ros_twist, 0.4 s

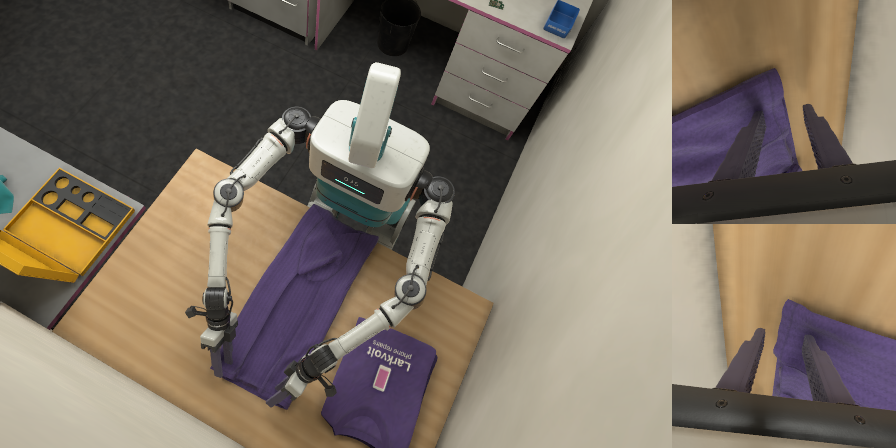R 754 -91 835, 51 31 -80, -84 -1 -54, 48. L 751 91 836, 50 -31 -81, 85 0 53, 48. Base. Camera 865 214 2456, -39 -13 -91, -47 88 8

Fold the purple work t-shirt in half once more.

right_twist: {linear: {x: 0.001, y: 0.000, z: -0.011}, angular: {x: 0.00, y: 0.00, z: 0.00}}
right_gripper: {position: 0.048}
left_twist: {linear: {x: -0.001, y: 0.000, z: -0.012}, angular: {x: 0.00, y: 0.00, z: 0.00}}
left_gripper: {position: 0.048}
cmd_vel: {linear: {x: 0.000, y: 0.000}, angular: {z: 0.000}}
